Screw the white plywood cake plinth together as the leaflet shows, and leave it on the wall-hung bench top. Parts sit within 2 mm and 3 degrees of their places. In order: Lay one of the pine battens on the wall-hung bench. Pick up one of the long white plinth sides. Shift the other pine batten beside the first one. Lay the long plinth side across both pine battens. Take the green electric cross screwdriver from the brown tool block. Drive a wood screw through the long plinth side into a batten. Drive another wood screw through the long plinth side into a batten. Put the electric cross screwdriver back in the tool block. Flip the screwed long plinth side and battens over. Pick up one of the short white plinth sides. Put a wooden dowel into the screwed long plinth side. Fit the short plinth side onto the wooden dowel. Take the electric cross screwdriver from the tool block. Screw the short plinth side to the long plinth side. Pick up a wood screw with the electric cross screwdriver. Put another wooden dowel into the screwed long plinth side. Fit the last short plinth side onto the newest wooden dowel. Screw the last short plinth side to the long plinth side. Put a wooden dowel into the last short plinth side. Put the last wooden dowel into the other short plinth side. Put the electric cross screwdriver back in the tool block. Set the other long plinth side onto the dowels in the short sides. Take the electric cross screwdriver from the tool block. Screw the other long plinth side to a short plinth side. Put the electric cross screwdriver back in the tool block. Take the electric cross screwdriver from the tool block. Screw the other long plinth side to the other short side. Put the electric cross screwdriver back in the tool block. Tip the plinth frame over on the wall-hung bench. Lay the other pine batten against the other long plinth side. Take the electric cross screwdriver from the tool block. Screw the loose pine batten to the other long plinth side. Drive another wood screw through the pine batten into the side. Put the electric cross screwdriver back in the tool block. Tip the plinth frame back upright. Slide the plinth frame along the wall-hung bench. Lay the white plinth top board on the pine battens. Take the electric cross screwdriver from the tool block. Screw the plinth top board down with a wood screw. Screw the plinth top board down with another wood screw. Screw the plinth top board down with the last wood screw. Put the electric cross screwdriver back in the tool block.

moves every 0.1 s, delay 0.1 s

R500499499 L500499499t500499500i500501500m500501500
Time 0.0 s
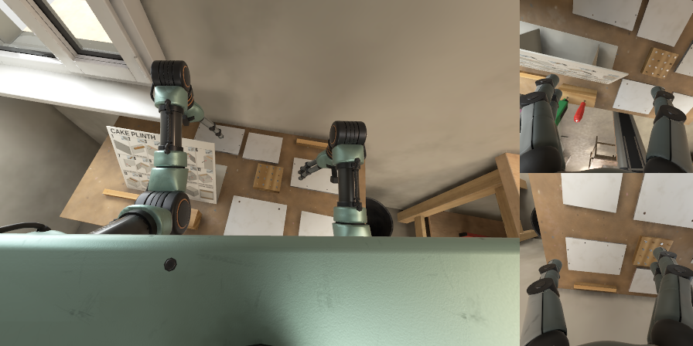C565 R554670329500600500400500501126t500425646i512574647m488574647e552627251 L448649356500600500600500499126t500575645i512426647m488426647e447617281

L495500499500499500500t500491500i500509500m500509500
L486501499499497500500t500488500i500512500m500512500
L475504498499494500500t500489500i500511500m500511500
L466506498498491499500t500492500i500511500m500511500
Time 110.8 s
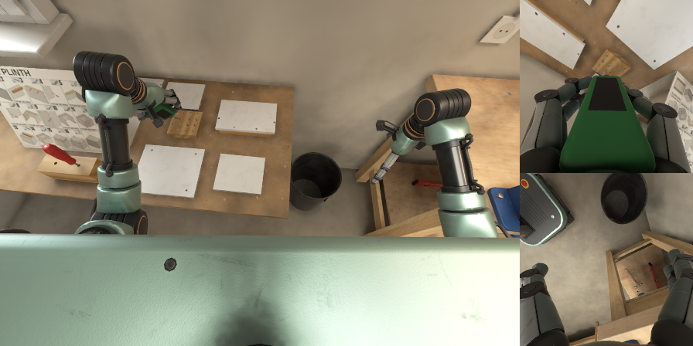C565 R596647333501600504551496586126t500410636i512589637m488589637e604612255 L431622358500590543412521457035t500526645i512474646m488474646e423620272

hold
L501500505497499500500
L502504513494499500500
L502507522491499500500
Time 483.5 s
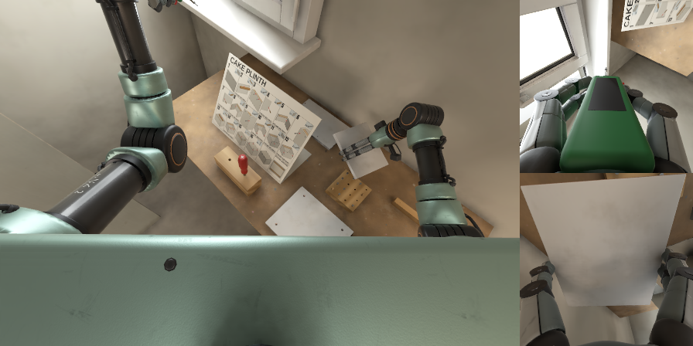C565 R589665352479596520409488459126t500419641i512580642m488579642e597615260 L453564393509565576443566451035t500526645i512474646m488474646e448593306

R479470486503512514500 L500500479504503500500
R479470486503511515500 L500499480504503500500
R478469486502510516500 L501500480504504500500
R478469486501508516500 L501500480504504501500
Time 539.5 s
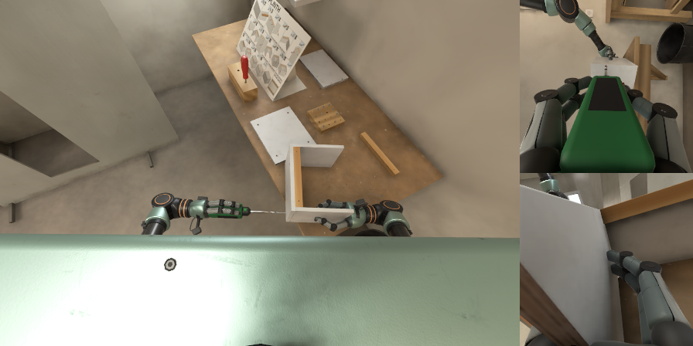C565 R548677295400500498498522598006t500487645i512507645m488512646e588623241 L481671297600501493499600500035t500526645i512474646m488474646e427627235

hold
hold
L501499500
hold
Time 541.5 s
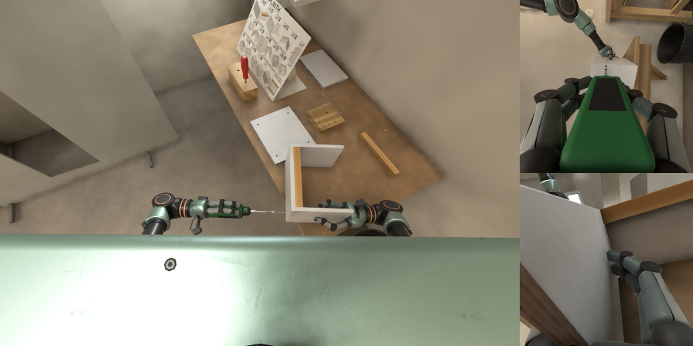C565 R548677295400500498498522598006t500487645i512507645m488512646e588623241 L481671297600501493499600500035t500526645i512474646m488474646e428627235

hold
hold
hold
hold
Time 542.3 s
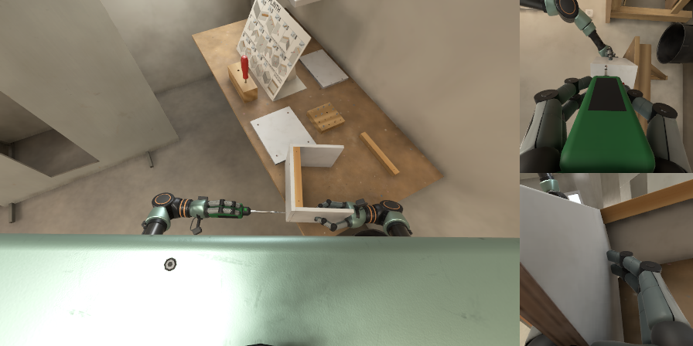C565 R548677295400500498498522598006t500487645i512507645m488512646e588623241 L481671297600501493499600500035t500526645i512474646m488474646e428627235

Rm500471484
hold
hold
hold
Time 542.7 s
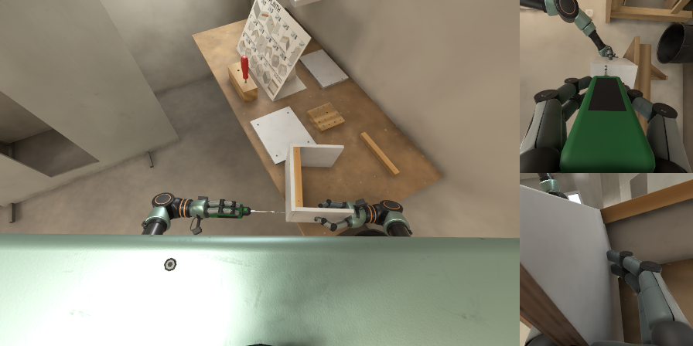C565 R548677295400500498498522598006t500487645i512507645m488512646e588623241 L481671297600501493499600500035t500526645i512474646m488474646e428627235

hold
hold
hold
hold
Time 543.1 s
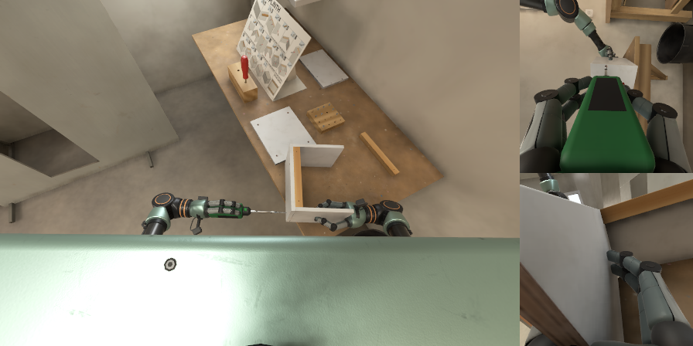C565 R548677295400500498498522598006t500487645i512507645m488512646e588623241 L481671297600501493499600500035t500526645i512474646m488474646e428627235

hold
hold
hold
hold
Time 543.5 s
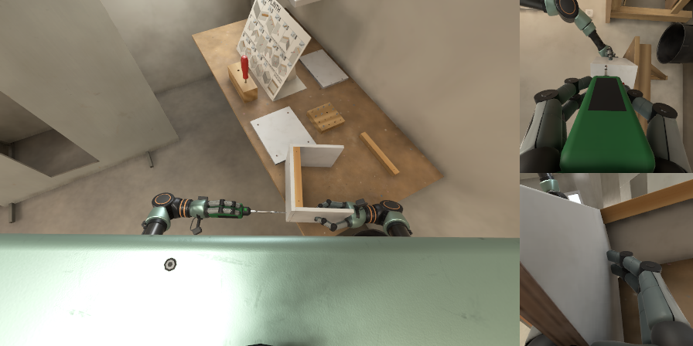C565 R548677295400500498498522598006t500487645i512507645m488512646e588623241 L481671297600501493499600500035t500526645i512474646m488474646e428627235

hold
hold
L501499500500501500500
L503499500
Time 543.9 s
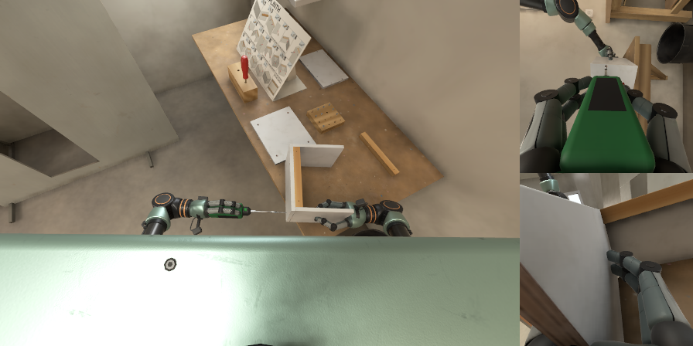C565 R548677295400500498498522598006t500487645i512507645m488512646e588623241 L481671297600501493499600500035t500526645i512474646m488474646e428627235

L504499500
L504499499
L504499499
L504499499
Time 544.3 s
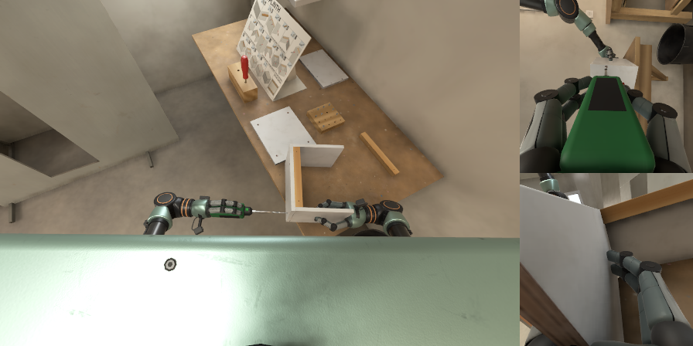C565 R548677295400500498498522598006t500487645i512507645m488512646e588623241 L483671297600501492499600500035t500526645i512474646m488474646e429627235

L505499500
L505499500
L505499499
L504499499
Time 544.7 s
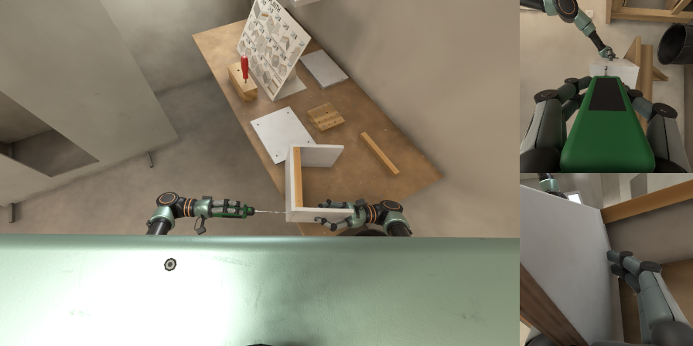C565 R548677295400500498498522598006t500487645i512507645m488512646e588623241 L485671297600501492499600500035t500526645i512474646m488474646e430627235

L504499499
L504499499
L505499499
L505499499
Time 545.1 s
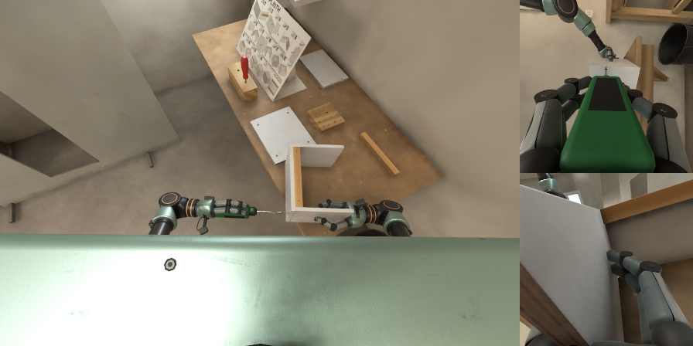C565 R548677295400500498498522598006t500487645i512507645m488512646e588623241 L487671297600501492499600500035t500526645i512474646m488474646e431627235

L504499499
hold
hold
hold
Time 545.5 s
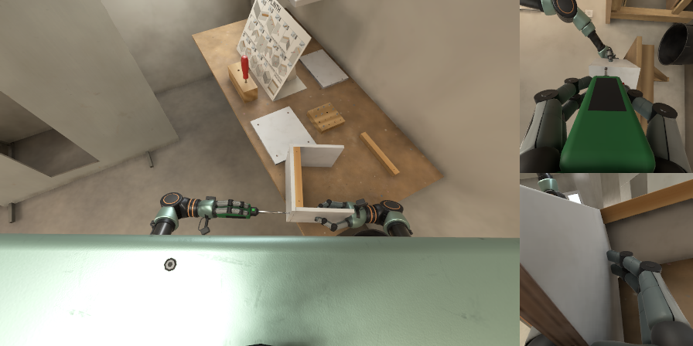C565 R549677295400500498498522598006t500487645i512507645m488512646e588623241 L488672297600501492499600500035t500526645i512474646m488474646e432627235

hold
hold
L504498499
L505498499
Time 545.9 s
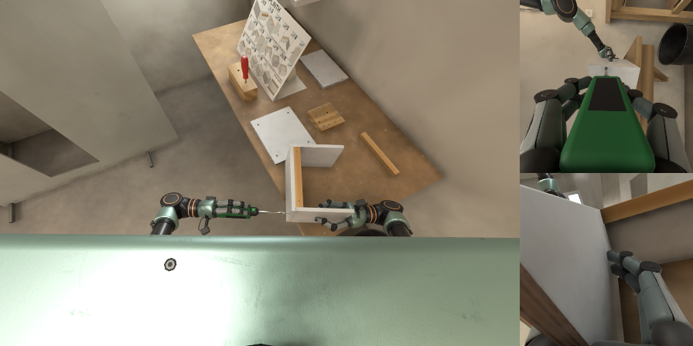C565 R549677295400500498498522598006t500487645i512507645m488512646e588623241 L488672297600501492499600500035t500526645i512474646m488474646e432627235

L506499499
hold
L506498499
hold
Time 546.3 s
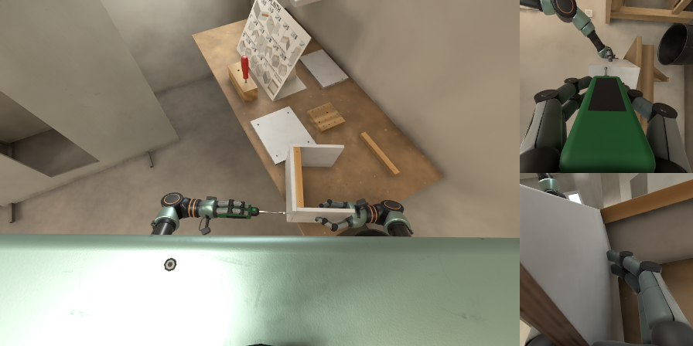C565 R549677295400500498498522598006t500487645i512507645m488512646e588623242 L488672297600501492499600500035t500526645i512474646m488474646e433627235

L506498499
hold
L506498499
hold
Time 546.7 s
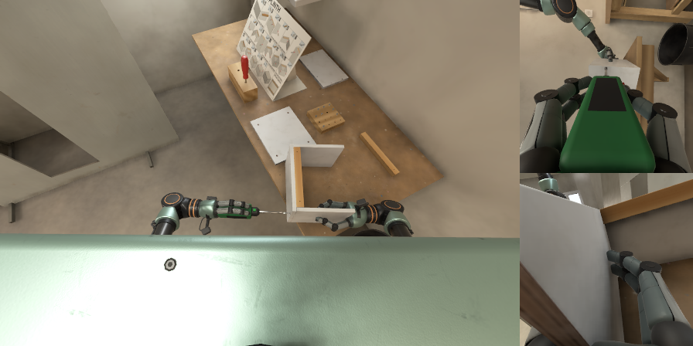C565 R549677295400500498498522598006t500487645i512507645m488512646e588623242 L489672297600501492499600500035t500526645i512474646m488474646e433627235

L507499499
hold
hold
hold
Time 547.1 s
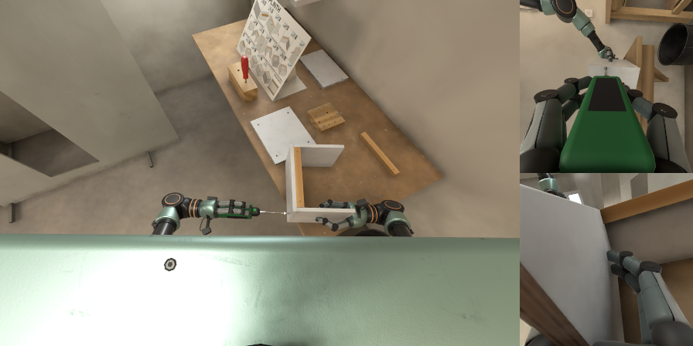C565 R549677295400500498498522598006t500487645i512507645m488512646e588623242 L489672296600501492499600500035t500526645i512474646m488474646e433627235

hold
hold
hold
hold
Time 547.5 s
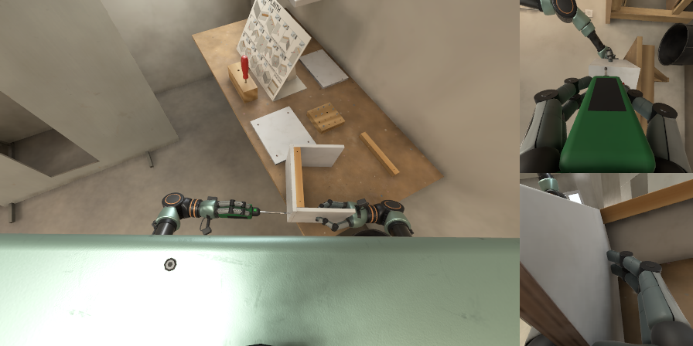C565 R549677295400500498498522598006t500487645i512507645m488512646e588623242 L489672296600501492499600500035t500526645i512474646m488474646e433627235

L506498500
L507498500
L507498499
L507498499
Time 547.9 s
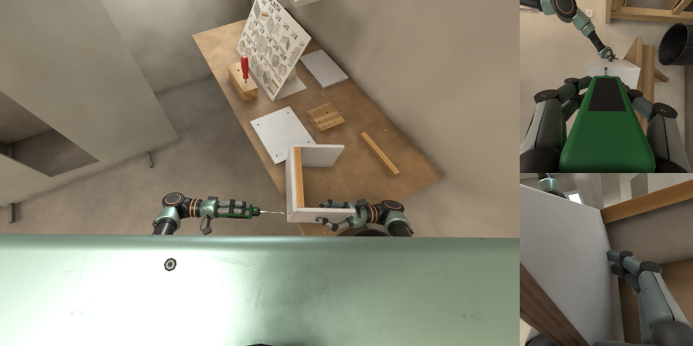C565 R549677295400500498498522598006t500487645i512507645m488512646e588623242 L489672297600501492499600500035t500526645i512474646m488474646e433628235

L508498499
hold
hold
hold
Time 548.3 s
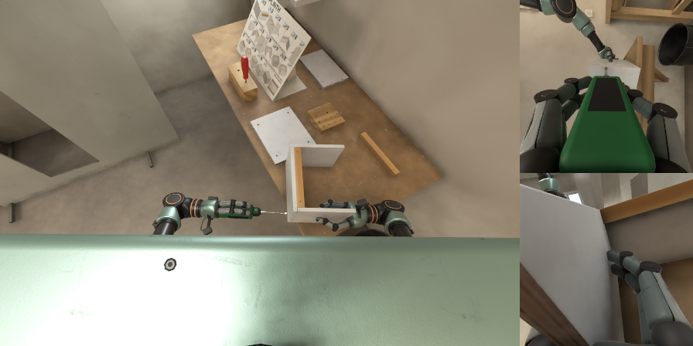C565 R550677295400500498498522598006t500487645i512507645m488512646e589623242 L490672296600501492499600500035t500526645i512474646m488474646e434627235

L507498499
hold
L508498499
hold
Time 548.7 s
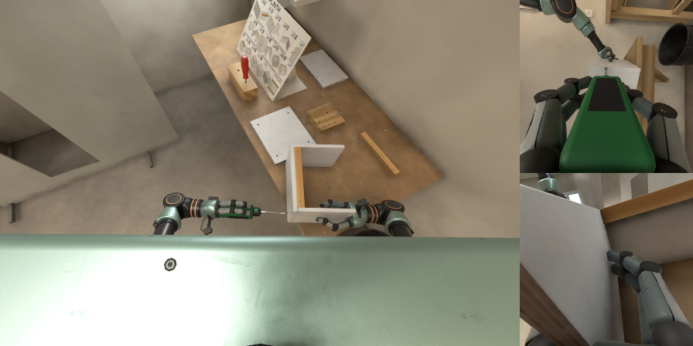C565 R550677295400500498498522598006t500487645i512507645m488512646e589623242 L490672296600501492499600500035t500526645i512474646m488474646e434627234

hold
hold
hold
hold
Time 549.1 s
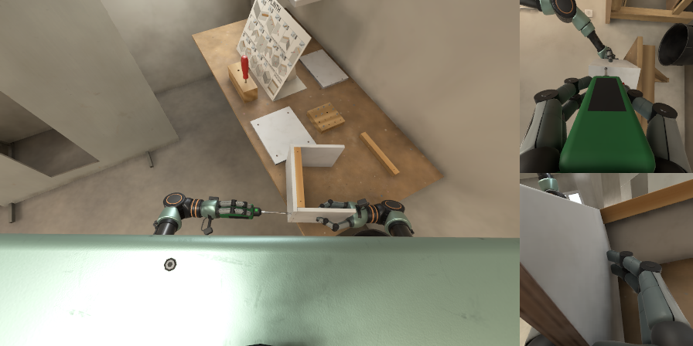C565 R550677295400500498498522598006t500487645i512507645m488512646e589623242 L490672296600501492499600500035t500526645i512474646m488474646e434628234

hold
L507498500
L510498499
L512498499
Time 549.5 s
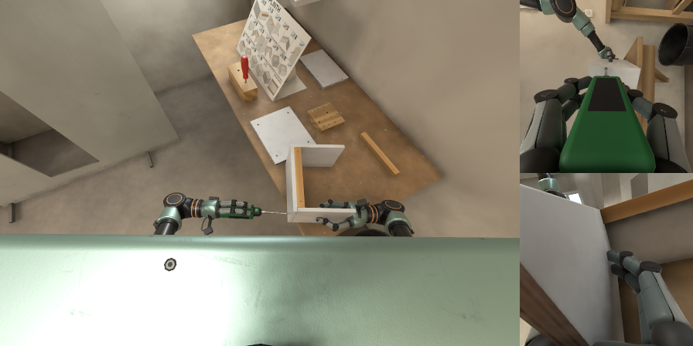C565 R550677295400500498498522598006t500487645i512507645m488512646e589623242 L490672296600501492499600499035t500526645i512474646m488474646e434628235

Ri500478487m500472485 L512498499t500458475i500533486m500534485
L512498499
L513498499
L513498499
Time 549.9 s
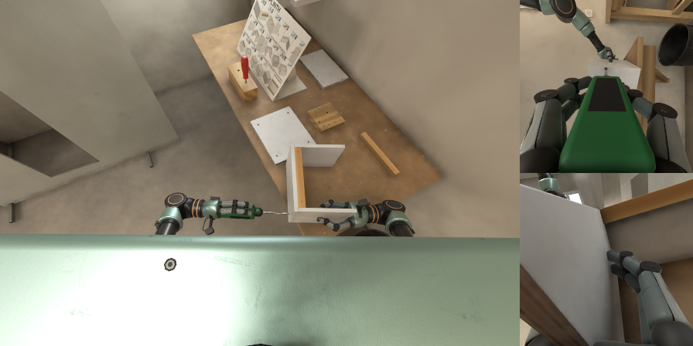C565 R550677295400500497498522598006t500487645i512507645m488512646e589622242 L491672296600501492499600499035t500526645i512474646m488474646e435628234

R492501499499501500500 L513498499
L513498499
L513498499
L514498499
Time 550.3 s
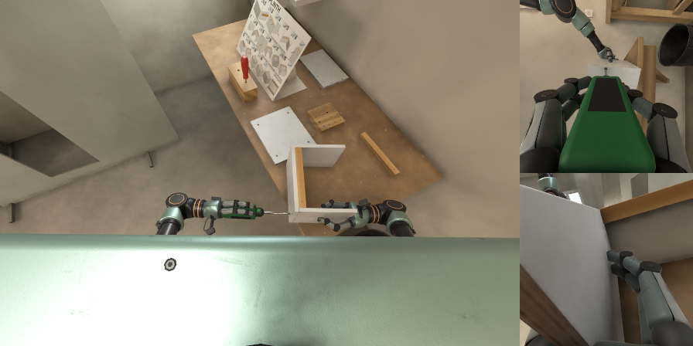C565 R551677295400501497498521598006t500487645i512507645m488512646e589622242 L492672296600501492499600499035t500526644i512473646m488474646e435628234

hold
L514498500
hold
L514498499
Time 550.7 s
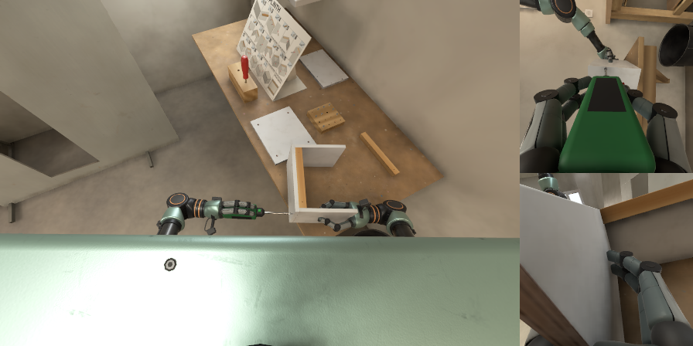C565 R551677295400501497498521598006t500487645i512507645m488512646e589622242 L493672296600501492499600499035t500526644i512473646m488474646e436628235

hold
L514498499
hold
L514497499
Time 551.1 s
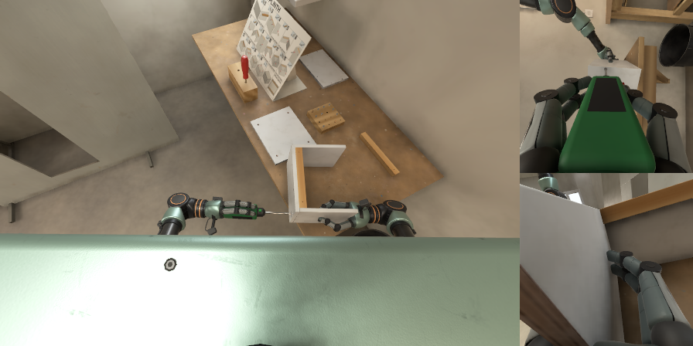C565 R551677295400501497498521598006t500487645i512507645m488512646e589622242 L493672296600501492499600499035t500526644i512473646m488474646e436628235

hold
L514498499
L514498499
R489501500
